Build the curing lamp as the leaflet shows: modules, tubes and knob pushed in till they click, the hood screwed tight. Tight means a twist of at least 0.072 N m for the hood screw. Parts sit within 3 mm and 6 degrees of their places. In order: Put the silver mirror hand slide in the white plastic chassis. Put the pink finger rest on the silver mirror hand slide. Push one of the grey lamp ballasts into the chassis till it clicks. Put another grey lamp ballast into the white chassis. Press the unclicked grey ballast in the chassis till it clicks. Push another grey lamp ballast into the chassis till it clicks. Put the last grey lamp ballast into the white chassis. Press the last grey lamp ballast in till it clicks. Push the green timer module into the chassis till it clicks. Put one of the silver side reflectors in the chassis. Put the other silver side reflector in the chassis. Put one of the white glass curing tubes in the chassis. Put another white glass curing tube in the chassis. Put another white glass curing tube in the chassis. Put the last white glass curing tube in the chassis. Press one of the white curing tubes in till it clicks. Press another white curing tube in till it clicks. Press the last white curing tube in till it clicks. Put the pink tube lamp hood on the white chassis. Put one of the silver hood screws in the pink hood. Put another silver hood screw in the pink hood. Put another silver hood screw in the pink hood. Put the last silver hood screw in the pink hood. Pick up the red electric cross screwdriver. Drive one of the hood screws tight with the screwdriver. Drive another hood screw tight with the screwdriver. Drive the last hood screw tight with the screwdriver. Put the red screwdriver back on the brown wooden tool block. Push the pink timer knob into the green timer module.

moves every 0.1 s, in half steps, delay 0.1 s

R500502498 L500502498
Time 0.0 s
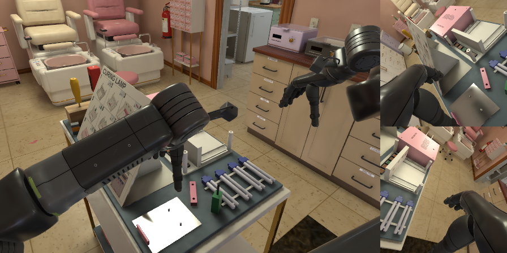C532 R577582402500600500459500591096t515488623i521606624m504606625r487607622l472604602e659568380 L491595357500600500541500409096t515512623i521394624m504394625r487393622l472396602e440569289

R500494496 L500494498e501504506
R502476494502500500500e490498505 L502476496502500500500e505512514
R502458494e486490505 L502458494e508508519
R502452496e484480505 L502452496e514502521
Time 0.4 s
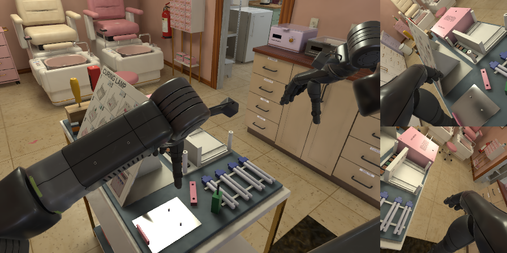C532 R577579402500600501459499591096t515488623i521606624m504606625r487607622l472604602e658567381 L491591357500600501541501409096t515512623i521394624m504394625r487393622l472396602e440571290

R500456498e484476501 L500456498e514500519
R498464502e488474499 L500464500e515496515
R498480502498500500500e492484499 L498482502498500500500e513508515
R500498502e494498501 Le511520515
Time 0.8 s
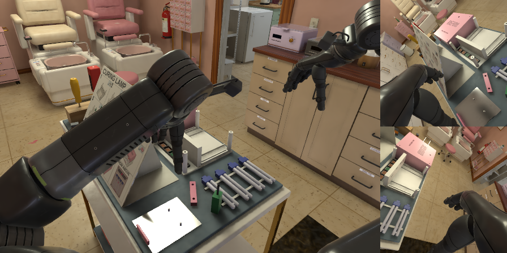C532 R577570402500600500459500591096t515488623i521606624m504606625r487607622l472604602e655562381 L491582357500600500541500409096t515512623i521394624m504394625r487393622l472396602e444571294

R500504500 L500504500
hold
hold
hold
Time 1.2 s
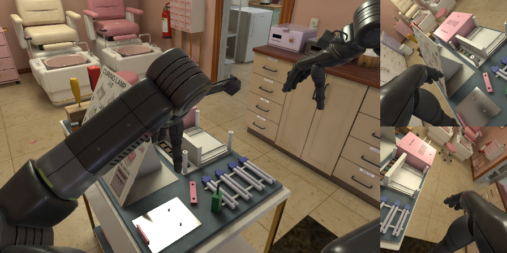C532 R577570402500600500459500591096t515488623i521606624m504606625r487607622l472604602e655563381 L491583358500600500541500409096t515512623i521394624m504394625r487393622l472396602e444573295

hold
R500502496
R497504494498498502500
R491508489494496505500
R487512483487494509500
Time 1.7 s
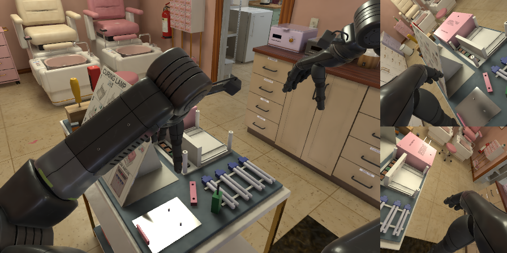C532 R577570402500600499459501591096t515488623i521606624m504606625r487607622l472604602e655563381 L491583357500600500541500409096t515512623i521394624m504394625r487393622l472396602e444573295

R484516477483494511500
R480518472481492514500
R475520464477490516500e506514499
R471518457470490520500e510512497
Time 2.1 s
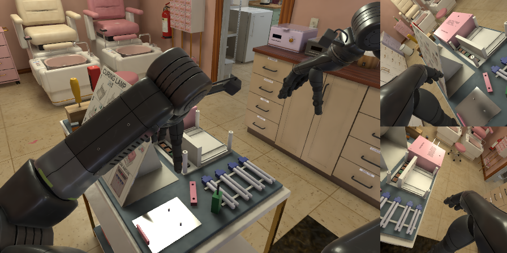C532 R572574396491599486453508588096t515488623i521606624m504606625r487607622l472604602e656566381 L491583357500600500541500409096t515512623i521394624m504394625r487393622l472396602e444573295

R470516449464490523500e508516497
R470512445460492527500e512524495
R469504439453492530500e510526495
R469496435449494532500e513526493
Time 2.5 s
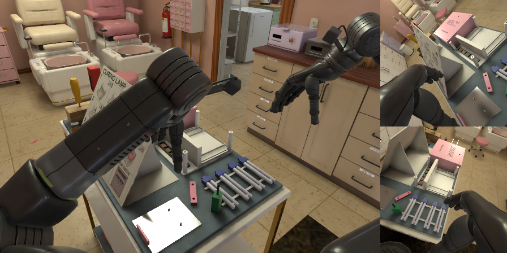C532 R566576387479591464446520582096t515488623i521606624m504606625r487607622l472604602e658569380 L491583357500600500541500409096t515512623i521394624m504394625r487393622l472396602e444573295

R472486433443494533500e517528491
R475474434437496535500e517526489
R477460438431500534500
R482446446425504536500
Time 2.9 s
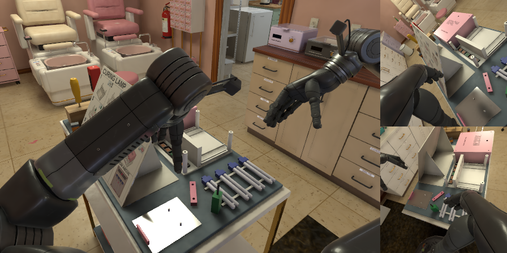C532 R559572372463563432436536568096t515488623i521606624m504606625r487607622l472604602e661575379 L491583357500600500541500409096t515512623i521394624m504394625r487393622l472396602e444573295

R487434461419506535500e519532486
R494424477413508535500e521528484
R500416498409510532500e522528482
R508414521405514530500e522530480
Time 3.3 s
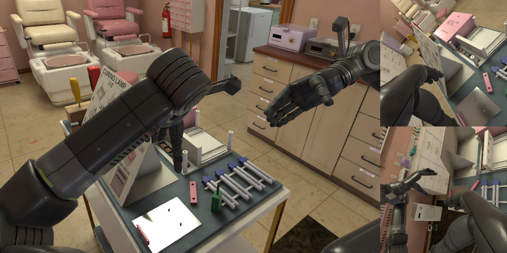C532 R556554363450498414426553542096t515488623i521606624m504606625r487607622l472604602e665583375 L491583357500600500541500409096t515512623i521394624m504394625r487393622l472396602e444573295

R514416545401516530500e524528478
R523424566397516527500e522526478
R529434585396516523500e524522476
R536444599396516521500e524516476
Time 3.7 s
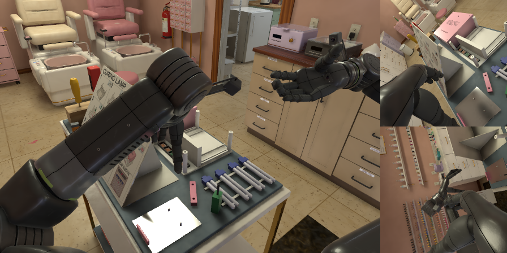C532 R559535375448435444418556510096t515488623i521606624m504606625r487607622l472604602e670588370 L491583357500600500541500409096t515512623i521394624m504394625r487393622l472396602e444573295

R541458606396514521500e524512476
R545472608398512519500e524508478
R545490606400510516500e524504478
R546508602400508514500e524502478
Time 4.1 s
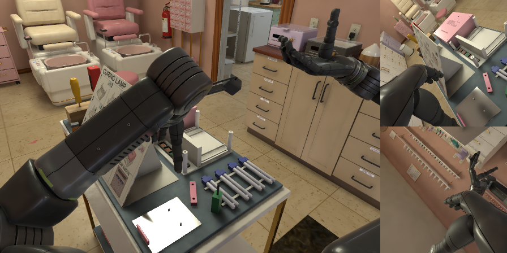C532 R567526396456410501411544485096t515488623i521606624m504606625r487607622l472604602e674590366 L491583357500600500541500409096t515512623i521394624m504394625r487393622l472396602e444573295

R542526592400508514500e522500478
R537548581401506512500
R532566567403502508500
R528580553403500506500e522494480
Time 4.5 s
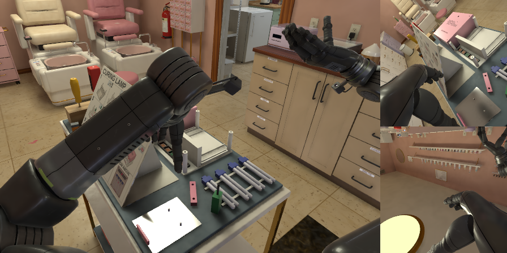C532 R577533421466436568407513466096t515488623i521606624m504606625r487607622l472604602e680589361 L491583357500600500541500409096t515512623i521394624m504394625r487393622l472396602e444573295

R523590536405498506500e518496481
R518600520405496504500e515498483
R516602503407496504500e515496483
R513602489409494502500e513496485
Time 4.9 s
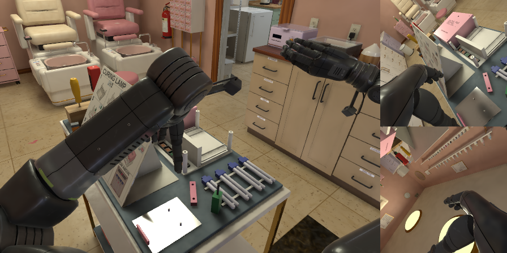C532 R582555429465492593408485464096t515488623i521606624m504606625r487607622l472604602e684588357 L491583357500600500541500409096t515512623i521394624m504394625r487393622l472396602e444574295

R510598475414494501500e513492485
R509592463416494501500e511494487
R508582451422494501500e509496487
R507570442426492500500e509498489
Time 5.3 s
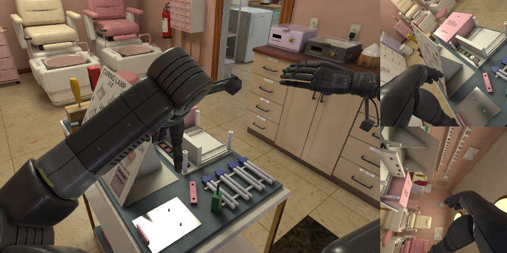C532 R584577423461547580409465477096t515488623i521606624m504606625r487607622l472604602e686587354 L491583357500600500541500409096t515512623i521394624m504394625r487393622l472396602e444573295

R507558438432490498500e507494491
R507548436436490499500e507496491
R507538436442492497500e507494493
R507530438448492498500e507494493
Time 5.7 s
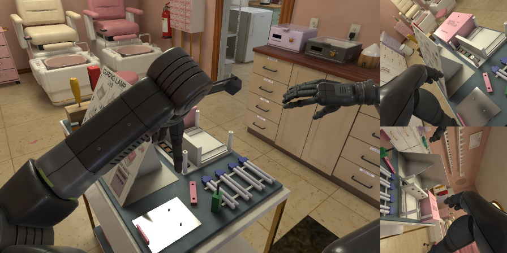C532 R585589410457578547410457490096t515488623i521606624m504606625r487607622l472604602e688586351 L491583357500600500541500409096t515512623i521394624m504394625r487393622l472396602e444573295

R507522440454490498500e504496494
R507514446460490497500
R506512454466492497500
R505506460470494497500
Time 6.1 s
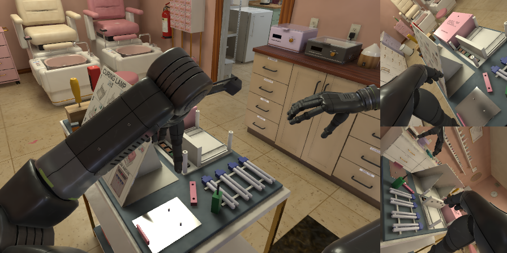C532 R586593398457588520410457497096t515488623i521606624m504606625r487607622l472604602e689585350 L491583357500600500541500409096t515512623i521394624m504394625r487393622l472396602e444574295

R505506468476494498500
R504504474484496499500
R504504482490498499500
R501500490494498499500
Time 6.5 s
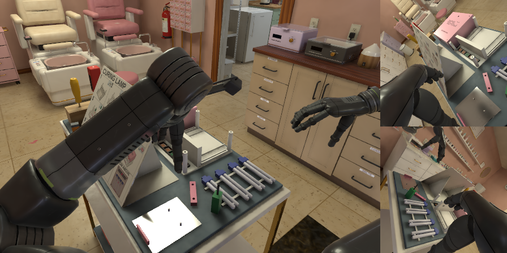C532 R588594391458591503409458501096t515488623i521606624m504606625r487607622l472604602e690584349 L491583357500600500541500409096t515512623i521394624m504394625r487393622l472396602e444573295

hold
hold
hold
hold
